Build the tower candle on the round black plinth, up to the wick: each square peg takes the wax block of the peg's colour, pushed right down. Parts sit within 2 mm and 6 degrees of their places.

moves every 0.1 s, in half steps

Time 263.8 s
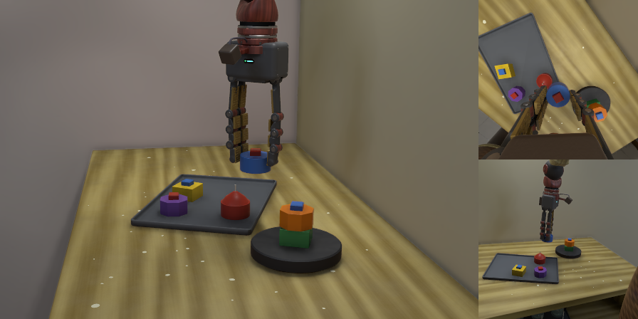C514 R510556492500600501586501449050e438412468

R546476391498520499500
R544480390498520499500
R543484392498518499500
R537494405498514499500
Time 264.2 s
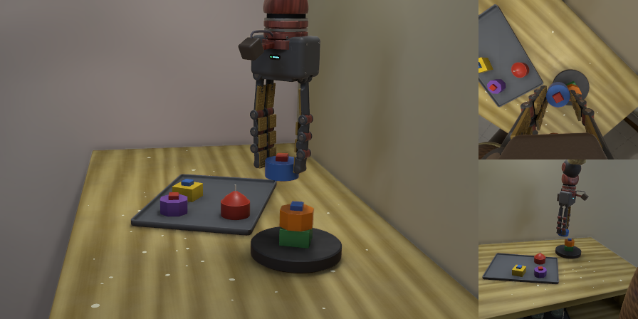C514 R519553471500600501578500438050e442412455

R532504422498510499500
R518514453
R508516477500502500500
R501510494
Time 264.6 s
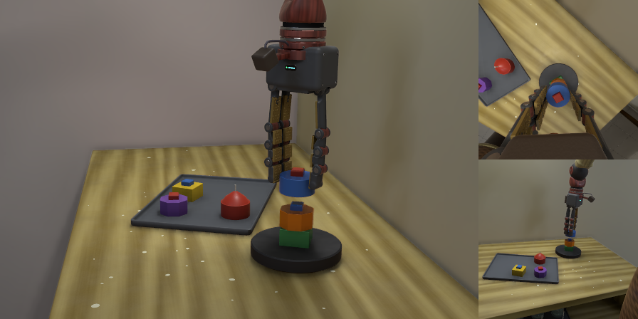C514 R523556462499600500576501435050e445415450

hold
hold
R496496498
hold
hold
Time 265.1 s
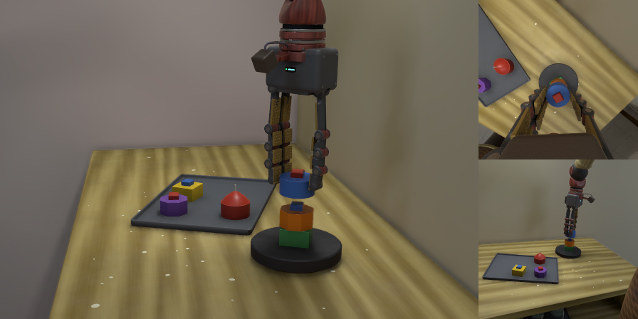C514 R523556462500600500576500435050e446415450

hold
R499502497
R499510497
R497514497
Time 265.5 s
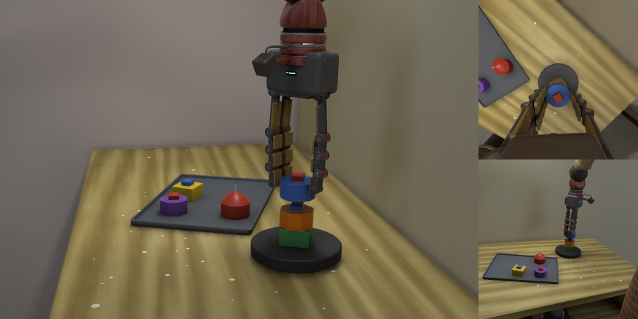C514 R523558462500600500576500435050e446416450

R496512498
R496510498
R496508498
R497510497
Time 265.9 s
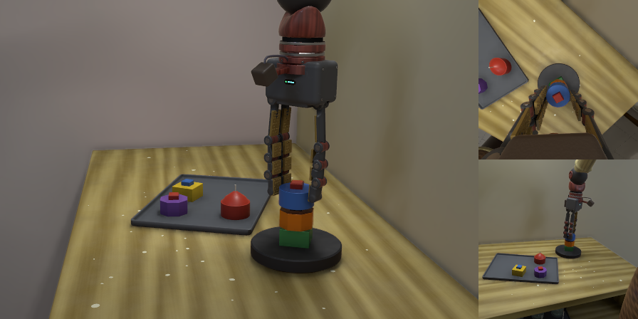C514 R523560462500600500576500435050e447418450

R497512497
R493516497
R491518496
R490518498
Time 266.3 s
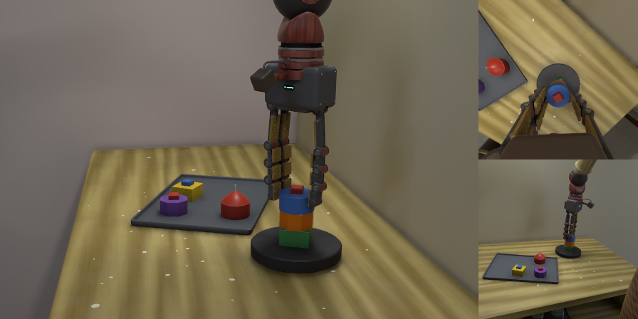C514 R523562462501600500576500435050e448419450

R490518498
R490520498
hold
hold
R493510497
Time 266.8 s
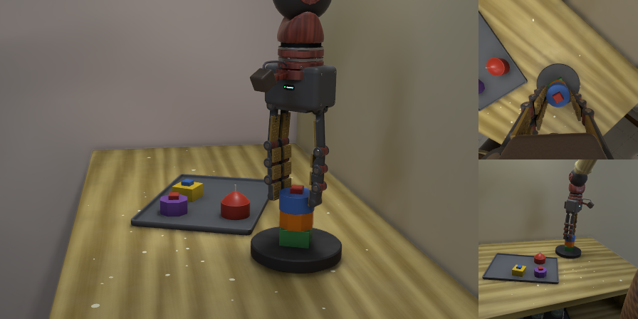C514 R523562462501600500576500435050e448419451

R496502498
R496498498
R496494498500500500500
hold
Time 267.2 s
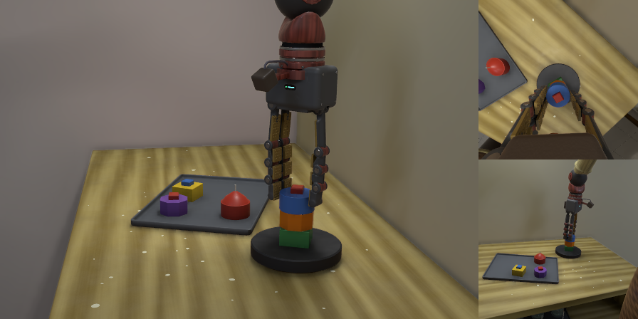C514 R523562462500600500576500435050e448419451

hold
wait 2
R499494497500500500520
R499496497
hold
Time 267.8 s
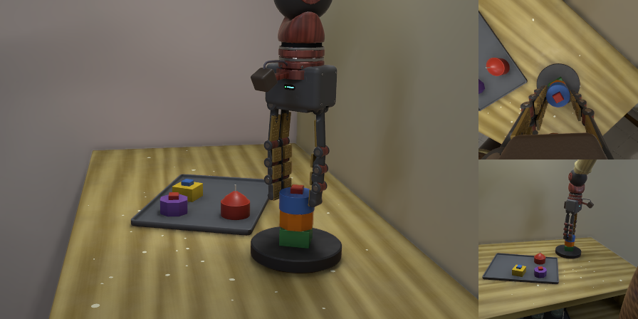C514 R523562462500600500576500435050e448419451

hold
hold
R496488498
R496476498
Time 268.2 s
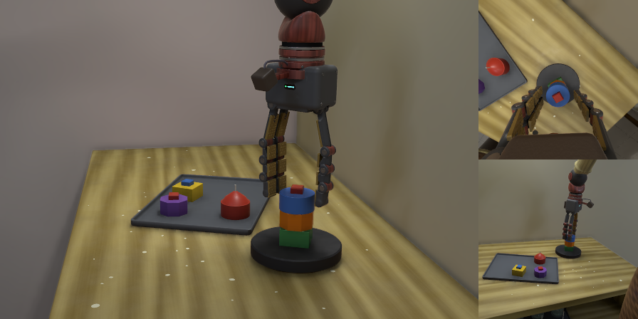C514 R523562462500600500576500435070e447419451

R496454505
R489442515
R474448543
R458468571
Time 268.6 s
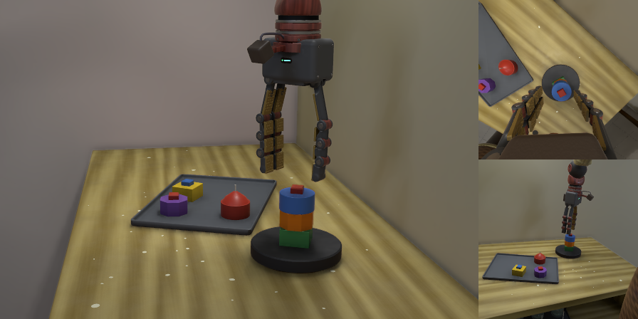C514 R521552466501600500576499435070e443412452

R445496590
R446512594
R446526594
R447530590
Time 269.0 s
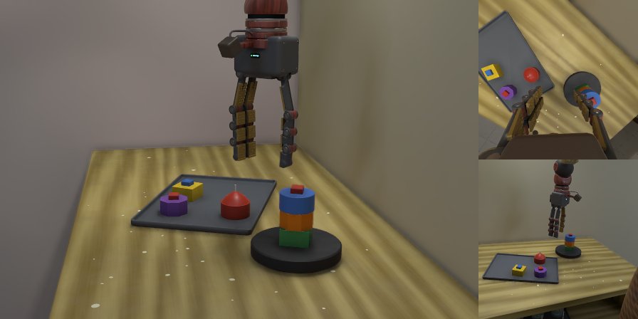C514 R510554485500600499576499435070e438410463

R447538586
R452544579
R461552559
R477552538
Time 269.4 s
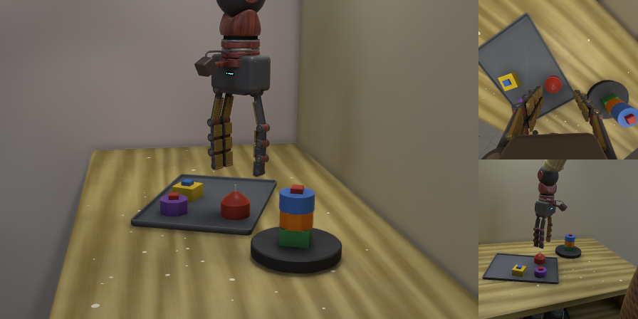C514 R501563502500600499576499435070e437415473

R487544514
R497526503
R497510497
hold
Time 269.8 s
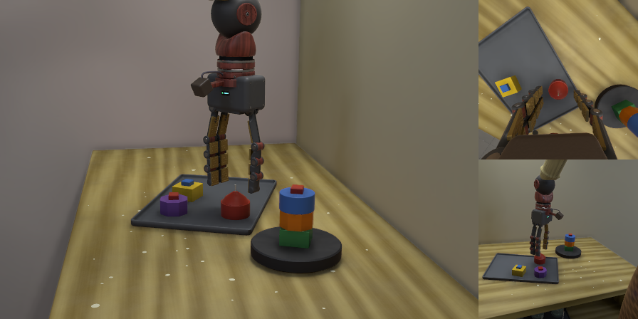C514 R500570504500600500576500435070e439420475

hold
R498496499
hold
hold
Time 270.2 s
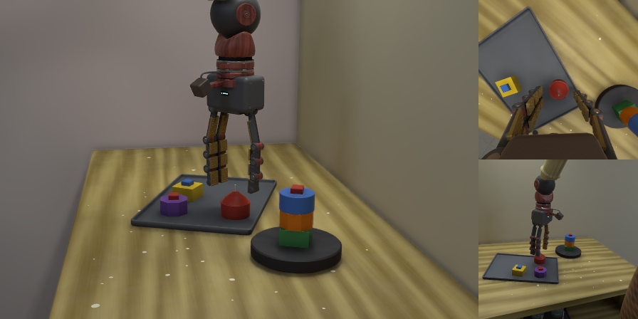C514 R500570504500600500576500435070e439420475

hold
R499504497
R500518496
R500530496
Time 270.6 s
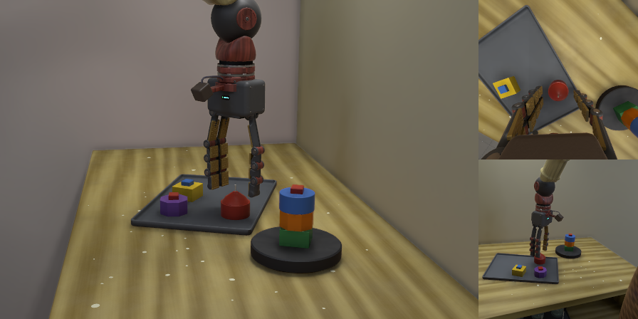C514 R500573504500600500576500435070e440421475

R499534497
R498530499500500500460
R496520498500500500460
R497510497501500498460
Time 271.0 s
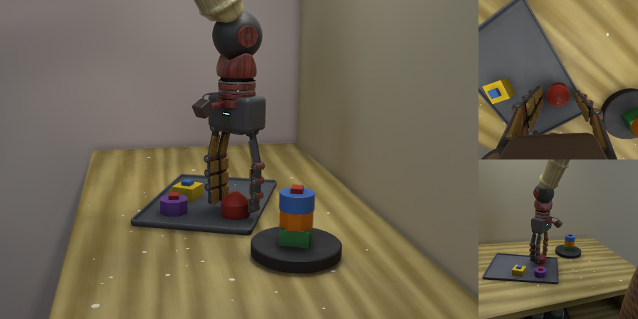C514 R500579504500600500576500435069e442426476

hold
R499496497500500500460
R498496499500500500460
R498496499500500500460
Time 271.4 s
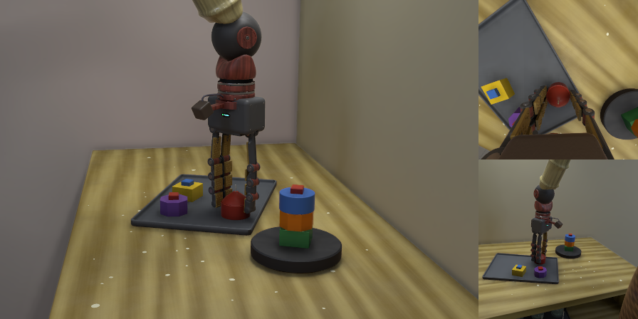C514 R500579504500600500576500435051e442426477

R498496499502500501490
R499496497502500501490
R499496497500500500490
hold
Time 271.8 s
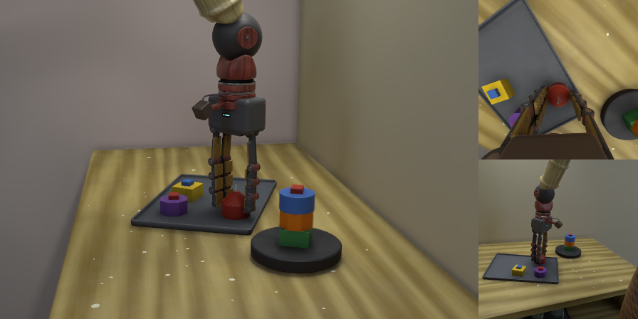C514 R500579504500600500576500435050e442426476

hold
hold
R497488497
R499478493
R507460484
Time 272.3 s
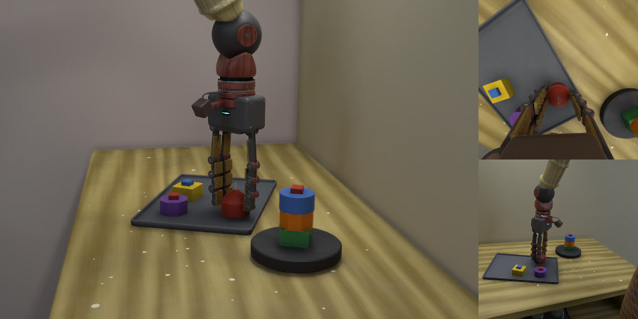C514 R500578503500600500576500435050e442425476

R513446471
R526434450
R533430434
R540430424
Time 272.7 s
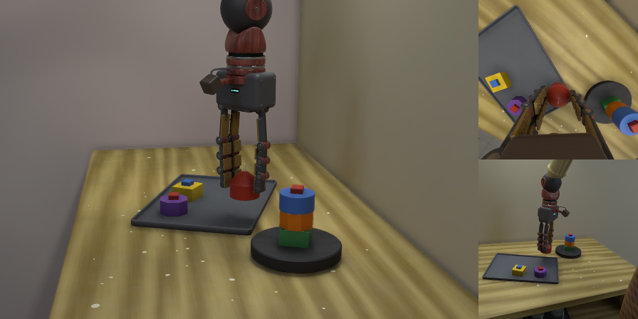C514 R505566495500600500576500435050e440417469

R542432420500500500500
R543434418
R543438418
R543442416
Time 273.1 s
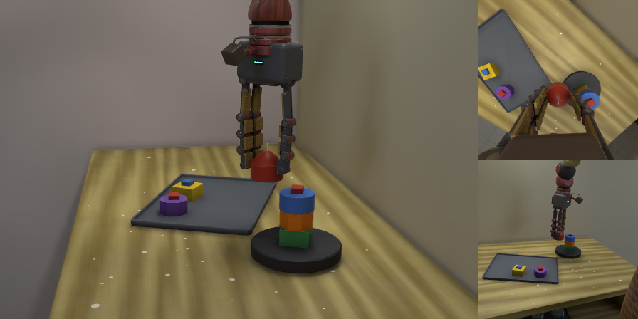C514 R514554479500600501576501435050e440411459

R543446418
R537466427
R531486439
R519506462
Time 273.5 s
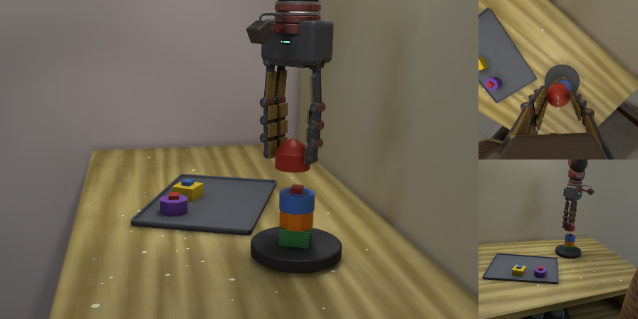C514 R522547464500600501576501435050e442410450

R507514484
hold
R496502500
hold
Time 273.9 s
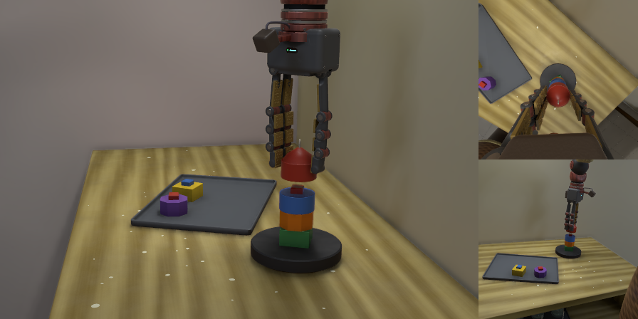C514 R523549462500600500576500435050e443411450

hold
hold
R499496497
hold
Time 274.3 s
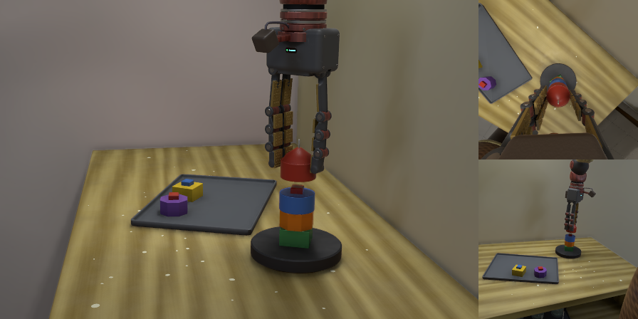C514 R523550462500600500576500435050e443412450

hold
R496502498
R496510498
R497514497
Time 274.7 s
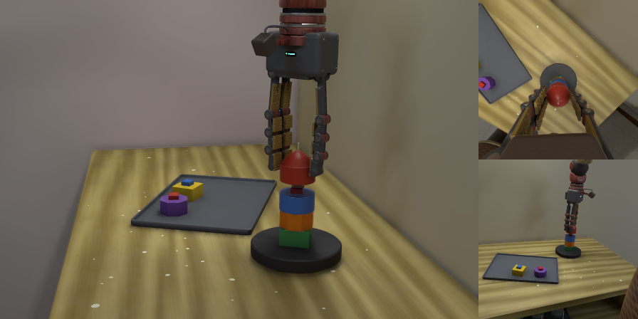C514 R523551462500600500576500435050e444412450

R499510497
R499508497500504500500
R496506498500508500500
R496504498501514498500
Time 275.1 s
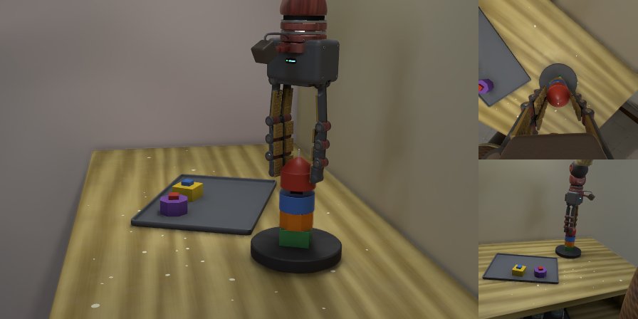C514 R523553462500600500574500433050e445414450

R495504498501516498500
R495506498500512500500
hold
hold
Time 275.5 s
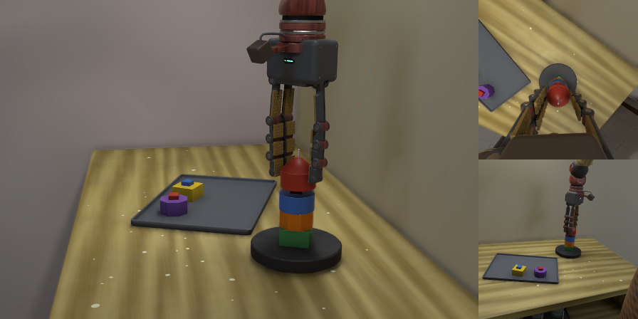C514 R523553462500600500569500428050e445414450

R496500498500516500500
R496496498500532500500
R496498498500540500500
R496500498500538500500
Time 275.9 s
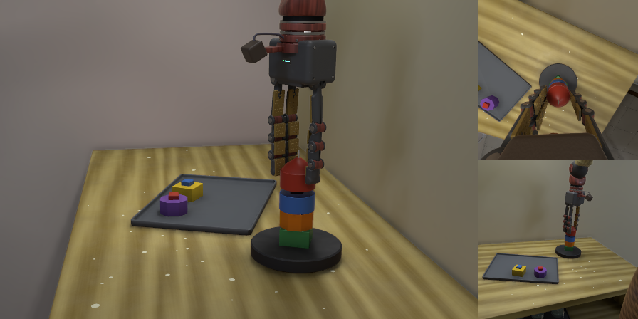C514 R523553462500600499553500415050e444414450

R497502497500532500500
R497500497501524498500
R497500497
R497500497500504500500
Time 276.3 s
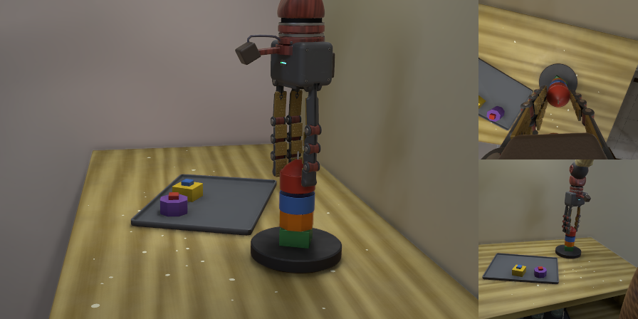C514 R523554462501600500541500409050e444414450

hold
hold
R495504498
R495510498
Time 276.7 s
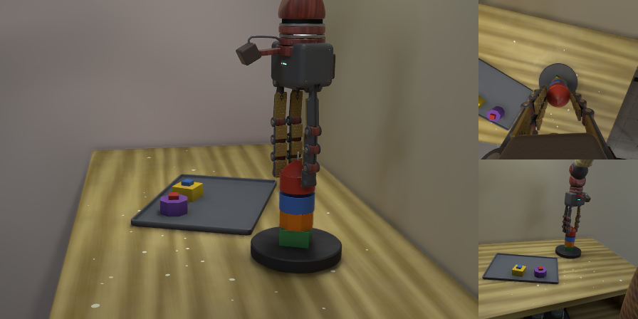C514 R523555462500600500540500409050e445414450

R493516497500498500500
R493516497
R491516496
R491520496
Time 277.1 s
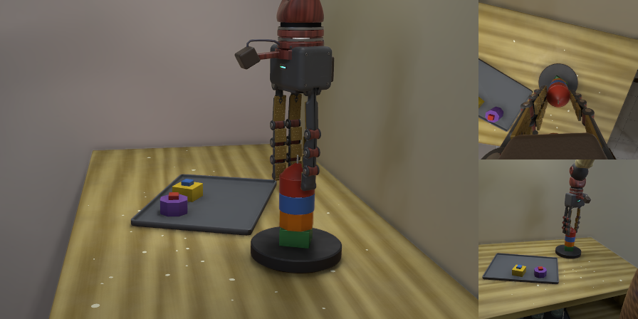C514 R523555462501600500541500409050e445415450

hold
hold
hold
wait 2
R493510497
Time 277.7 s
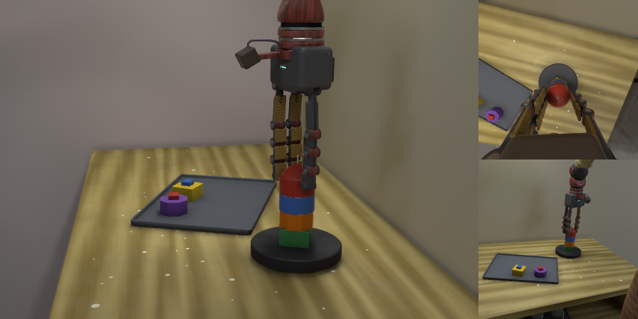C514 R523555462501600500541500409050e445415450

R495502498
R496498498
R496494498
hold
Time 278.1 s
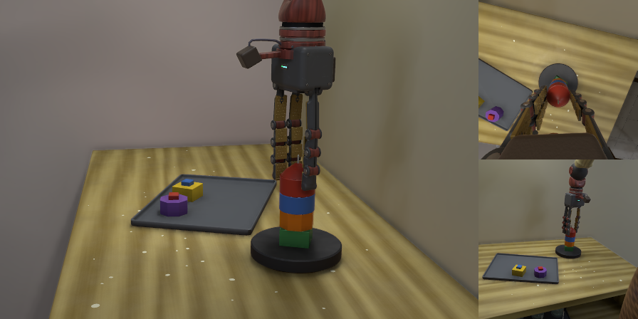C514 R523555462500600500541500409050e445415450

hold
hold
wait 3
R497496497
R497498497502500501521
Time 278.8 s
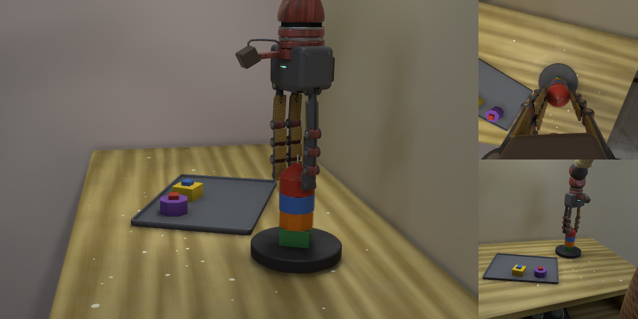C514 R523555462500600500541499409050e445415450

hold
hold
hold
R498498499
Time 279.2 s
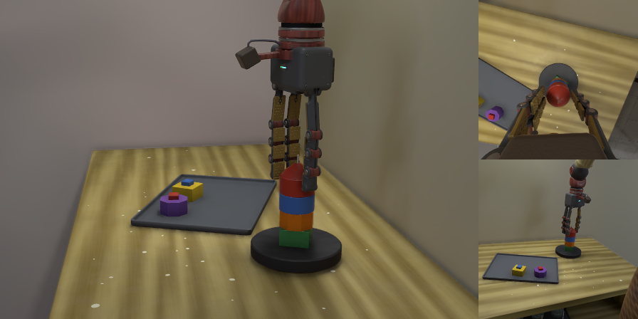C514 R522555462500600500541500409063e445415450

hold
hold
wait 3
R497490497
R497480497
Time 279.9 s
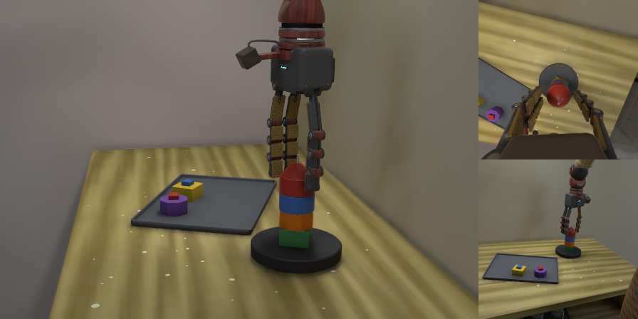C514 R522555462500600500541500409071e445415450

R499460497
R498438499
R496412498
R493394497
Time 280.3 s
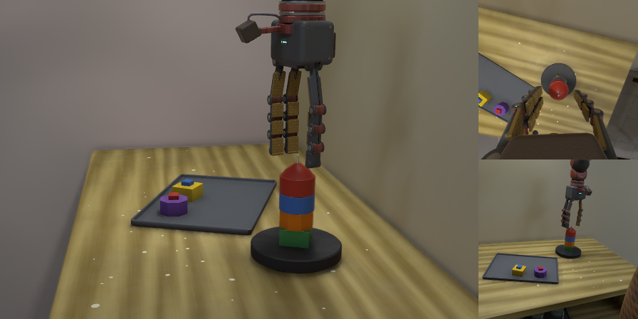C514 R522545462500600500541500409071e441408449

R478398495
R458422490
R449454491
R458478490
